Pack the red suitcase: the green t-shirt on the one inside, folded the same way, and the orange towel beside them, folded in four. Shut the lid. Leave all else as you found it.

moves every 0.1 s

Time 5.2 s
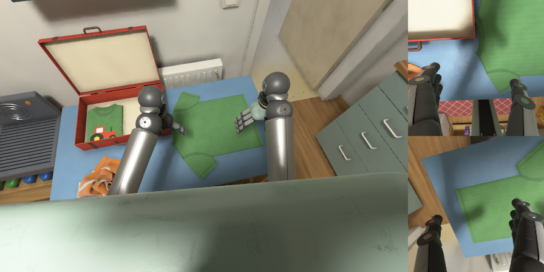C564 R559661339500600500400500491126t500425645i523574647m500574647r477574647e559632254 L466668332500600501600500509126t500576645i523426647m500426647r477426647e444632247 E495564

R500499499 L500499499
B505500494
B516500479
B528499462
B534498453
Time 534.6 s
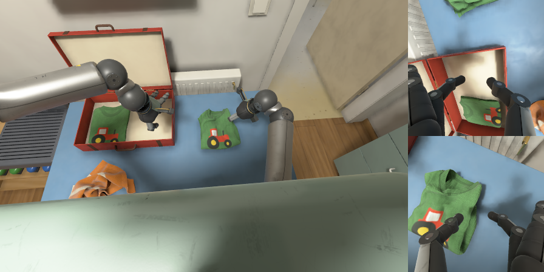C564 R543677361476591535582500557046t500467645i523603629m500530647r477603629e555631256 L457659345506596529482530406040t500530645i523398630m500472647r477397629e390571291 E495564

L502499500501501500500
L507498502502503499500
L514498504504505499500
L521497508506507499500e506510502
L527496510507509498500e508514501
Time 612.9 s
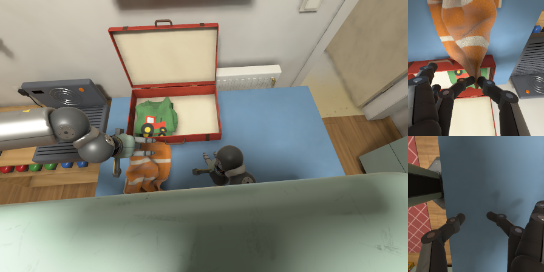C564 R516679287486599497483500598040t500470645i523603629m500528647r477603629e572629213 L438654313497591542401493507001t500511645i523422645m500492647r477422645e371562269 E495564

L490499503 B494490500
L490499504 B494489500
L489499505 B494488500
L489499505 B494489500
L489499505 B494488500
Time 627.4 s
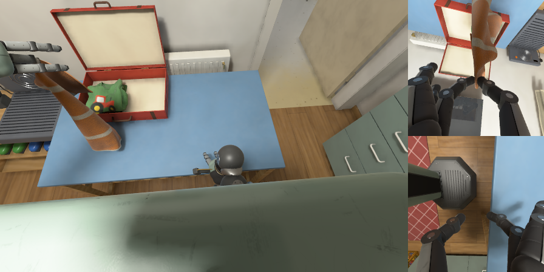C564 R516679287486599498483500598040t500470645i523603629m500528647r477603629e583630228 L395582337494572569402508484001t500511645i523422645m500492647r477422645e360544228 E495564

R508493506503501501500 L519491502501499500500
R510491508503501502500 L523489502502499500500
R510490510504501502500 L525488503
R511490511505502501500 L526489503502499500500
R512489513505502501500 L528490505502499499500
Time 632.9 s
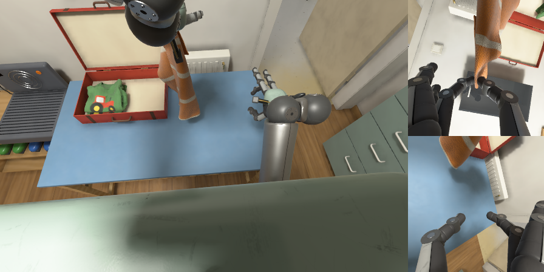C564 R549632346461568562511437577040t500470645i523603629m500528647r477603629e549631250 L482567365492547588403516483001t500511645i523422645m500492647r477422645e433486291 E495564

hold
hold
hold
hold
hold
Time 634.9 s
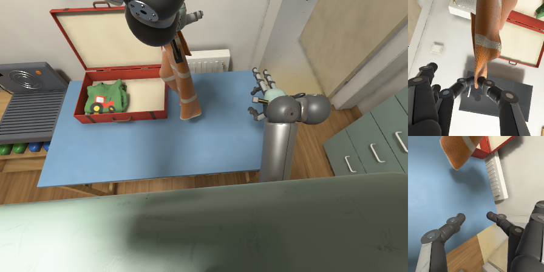C564 R549632346461568562511437577040t500470645i523603629m500528647r477603629e548631250 L482567365492547588403516483001t500511645i523422645m500492647r477422645e433486291 E495564

hold
hold
hold
hold
hold
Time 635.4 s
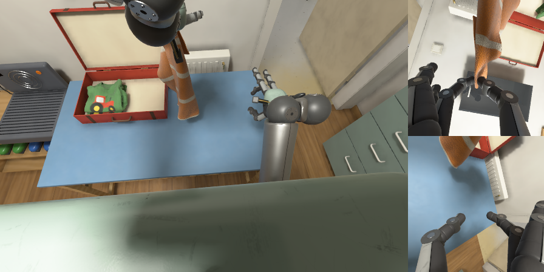C564 R549632346461568562511437577040t500470645i523603629m500528647r477603629e548631250 L482567365492547588403516483001t500511645i523422645m500492647r477422645e433486291 E495564

hold
hold
hold
hold
hold
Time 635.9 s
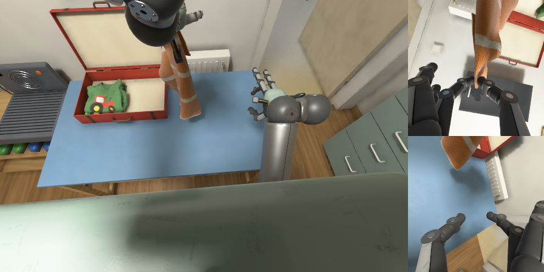C564 R549632346461568562511437577040t500470645i523603629m500528647r477603629e548631250 L482567365492547588403516483001t500511645i523422645m500492647r477422645e433486291 E495564

hold
hold
hold
hold
hold
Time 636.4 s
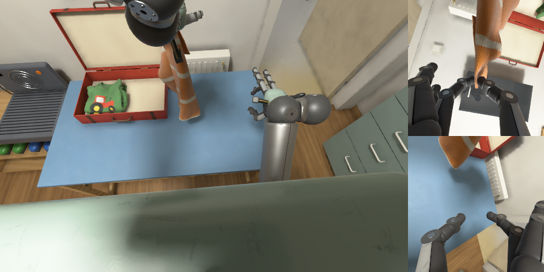C564 R549632346461568562511437577040t500470645i523603629m500528647r477603629e548631250 L482567365492547588403516483001t500511645i523422645m500492647r477422645e433486291 E495564

hold
hold
hold
hold
hold
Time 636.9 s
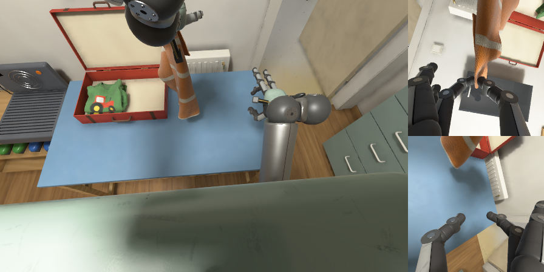C564 R549632346461568562510437577040t500470645i523603629m500528647r477603629e548631250 L482567365492547588403516483001t500511645i523422645m500492647r477422645e433486291 E495564

hold
hold
hold
hold
hold
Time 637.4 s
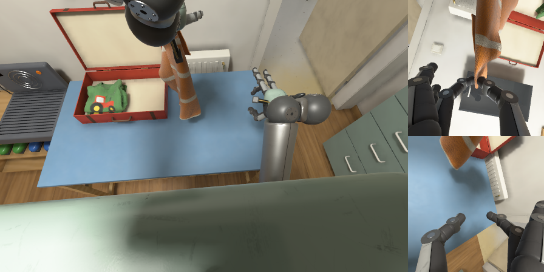C564 R549632346461568562510437577040t500470645i523603629m500528647r477603629e548631250 L482567365492547588403516483001t500511645i523422645m500492647r477422645e433486291 E495564

hold
hold
hold
hold
hold
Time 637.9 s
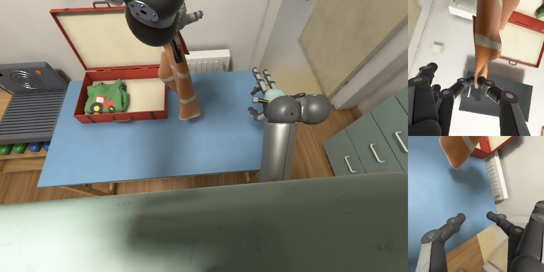C564 R549632346461568562510437577040t500470645i523603629m500528647r477603629e548631250 L482567365492547588403516483001t500511645i523422645m500492647r477422645e433486291 E495564

hold
hold
hold
hold
hold
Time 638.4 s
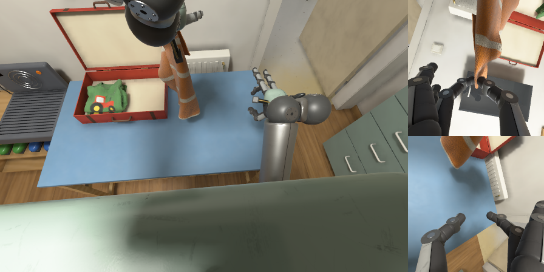C564 R549632346461568562511437577040t500470645i523603629m500528647r477603629e548631250 L482567365492547588403516483001t500511645i523422645m500492647r477422645e433486291 E495564

hold
hold
hold
hold
hold
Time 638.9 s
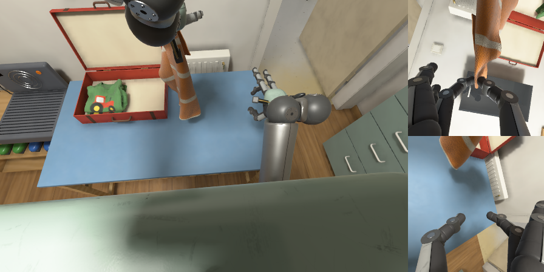C564 R549632346461568562510437577040t500470645i523603629m500528647r477603629e548631250 L482567365492547588403516483001t500511645i523422645m500492647r477422645e433486291 E495564

hold
hold
hold
hold
hold
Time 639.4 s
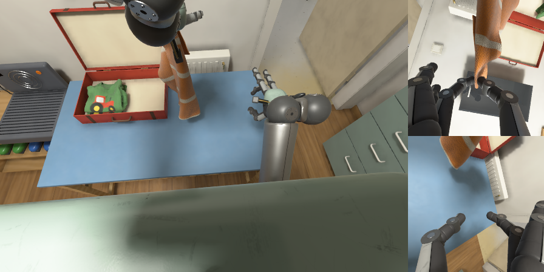C564 R549632346461568562511437577040t500470645i523603629m500528647r477603629e548631250 L482567365492547588403516483001t500511645i523422645m500492647r477422645e433486291 E495564

hold
hold
hold
L500499499500501500500
L499499499500503500500
L498500498500506500500
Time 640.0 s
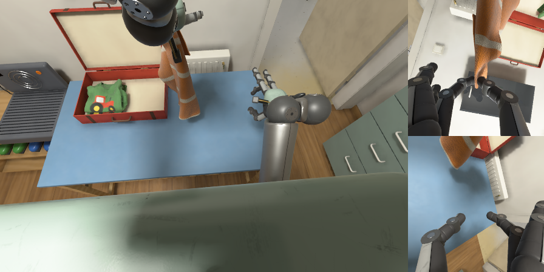C564 R549632346461568562511437577040t500470645i523603629m500528647r477603629e548631250 L482567366494547588402515485001t500511645i523422645m500492647r477422645e431486291 E495564

L498500498500509500500
L498500498500510500500
L498501499500510500500
L499501499500511500500
L499500499500512500500
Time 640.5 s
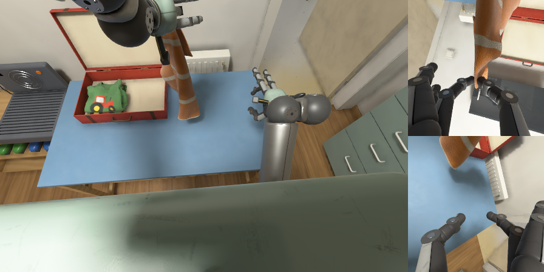C564 R549632346461568562510437577040t500470645i523603629m500528647r477603629e549631250 L482568366511547587401515505001t500510645i523422645m500492647r477422645e415491289 E495564

L499500499500514500500e458518490
L499501498500515500500
L498501498500515500500
L498501499500515500500
L499500500500516499500
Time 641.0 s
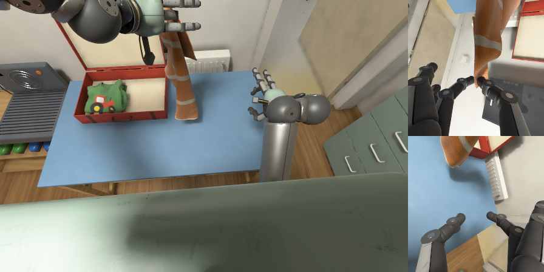C564 R549632346461568562510437577040t500470645i523603629m500528647r477603629e549631250 L482569365534548581406515531001t500510645i523422645m500491648r477422645e393502283 E495564

L500500500501517499500
L499501500501517500500e476521487
L499501499500517501500
L500500500500518500500
L500500500500518500500e486520495
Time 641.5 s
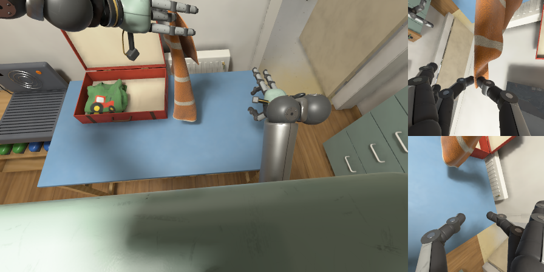C564 R549632346461568562510437577040t500470645i523603629m500528647r477603629e549631250 L482569366558547566421516559001t500510645i523422645m500491648r477422645e381513276 E495564

L500500500500518500500
L500501500500518500500
L500500500501517500500
L500500500501517500500
L501500500500517500500
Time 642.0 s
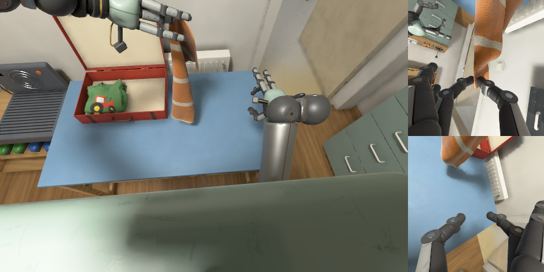C564 R549632346461568562510437577040t500470645i523603629m500528647r477603629e549631250 L481570366577547544444515581001t500510645i523422645m500491648r477422645e378519276 E495564

L501500500500517500500
L500500500500516500500
L500500500500515500500
L501500500500515500500
L501500500500514500500
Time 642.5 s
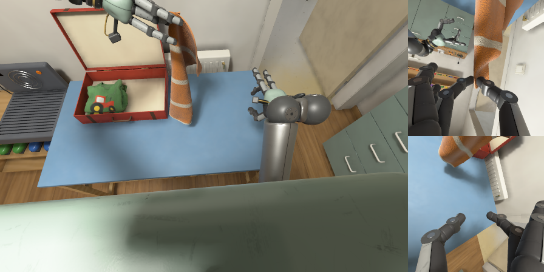C564 R549632346461568562510437577040t500470645i523603629m500528647r477603629e549631250 L481570366586547520470515594001t500509645i523422645m500491648r477422645e381521281 E495564

L502499500500513500500
L502500500500512500500
L501500500500512500500
L501499500500511500500
L501499499500510500500
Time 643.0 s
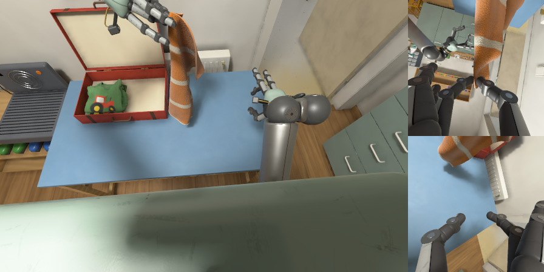C564 R549632346461568562510437577040t500470645i523603629m500528647r477603629e549631249 L482571366588547500492515598001t500509645i523422645m500491648r477422645e387521288 E495564

L501499499500509500500
L501499499500507500500
L501499499500504500500
hold
hold
hold
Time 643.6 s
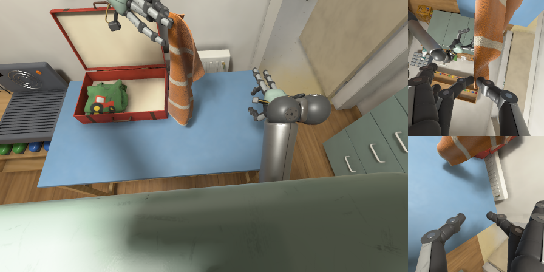C564 R549632346461568562510437577040t500470645i523603629m500528647r477603629e549631249 L481571366588547492500515599001t500509645i523422645m500491648r477422645e391522292 E495564

hold
hold
hold
hold
hold
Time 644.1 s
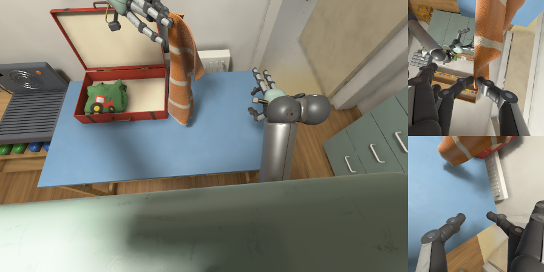C564 R549632346461568562510437577040t500470645i523603629m500528647r477603629e549631249 L481571366588547492500516599001t500509645i523422645m500491648r477422645e391522292 E495564

hold
hold
hold
hold
hold
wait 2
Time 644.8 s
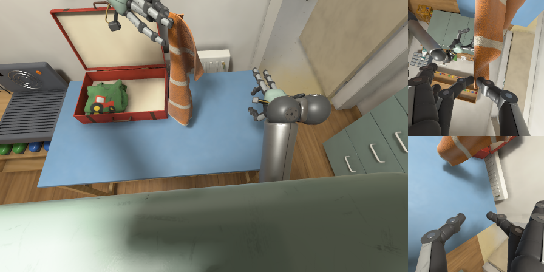C564 R549632346461568562510437577040t500470645i523603629m500528647r477603629e549631249 L481571366588547492500516599001t500509645i523422645m500491648r477422645e391522292 E495564

hold
hold
hold
hold
hold
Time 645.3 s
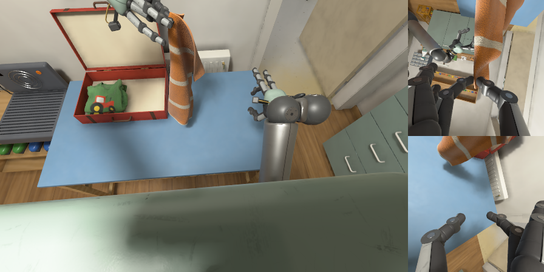C564 R549632346461568562510437577040t500470645i523603629m500528647r477603629e549631249 L481571366588547492500516599001t500509645i523422645m500491648r477422645e391522292 E495564

hold
hold
hold
L501499498500497500500
L501499497500494500500
L501499497501492500500
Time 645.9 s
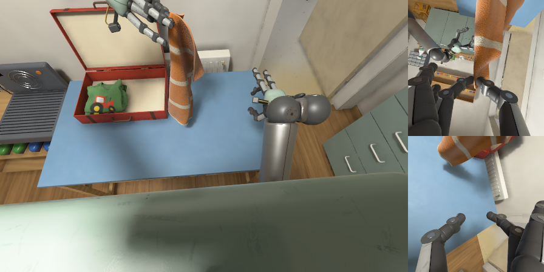C564 R549632346461568562510437577040t500470645i523603629m500528647r477603629e548631249 L481571366588547496496516599001t500509645i523422645m500491648r477422645e389522290 E495564

L501499497501490500500
L501499497500489500500
L500498497500489500500
L501498497500488500500
L501498497500487500500e492497489
